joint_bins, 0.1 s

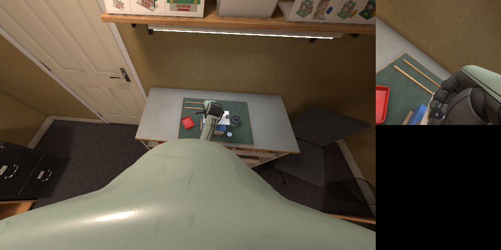R joints 17 6 114 8 -84 -12, 583 -106 176, 0 -1 -100, 100 -6 0, 15, tips 20 39 148, 31 73 149, 8 74 149, -14 51 67. Torso joints 833. Camera 94 2 915, 47 2 -88, 4 -100 0

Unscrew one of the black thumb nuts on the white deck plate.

134 133 122 146 119 99 1 128 128 128 128 128 128 128 128 128 128 128 128 128
